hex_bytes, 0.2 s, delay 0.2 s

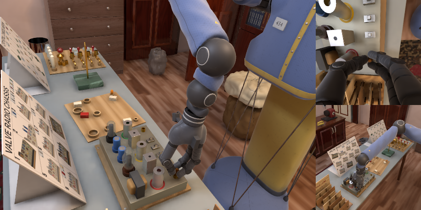R 100 563 509, -13 99 -7, 92 15 36, 0, tips 0 -12 177, 15 8 177, -15 9 178. Base. Camera 651, 4 55 83, 100 -8 0

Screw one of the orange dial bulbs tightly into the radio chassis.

80D80D7F880080FCD7FFF800800800800800800800800800800800800
